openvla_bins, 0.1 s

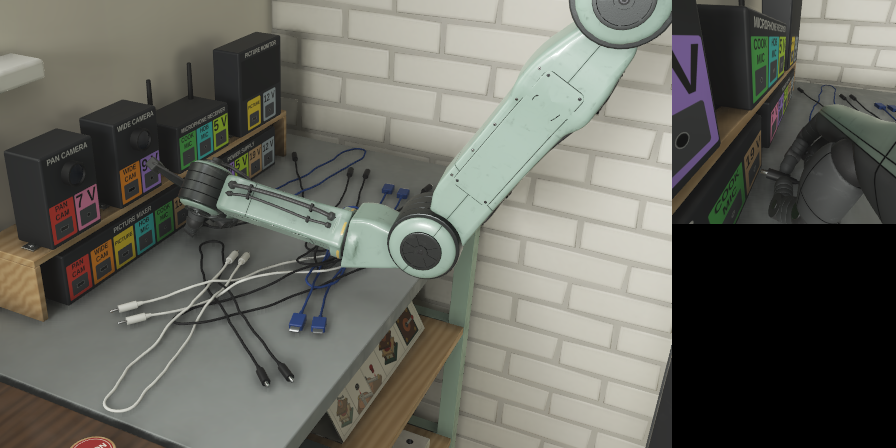R -243 1 1492, -43 56 71, 52 -49 70, 0, tips 22 42 129, 24 66 132, 8 54 75, -14 52 67. Base. Camera 707, 2 -89 -46

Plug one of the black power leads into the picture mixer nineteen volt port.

126 128 129 128 128 128 1 128 128 128 128 128 128 128 128 128 128 128 128 128 128 128
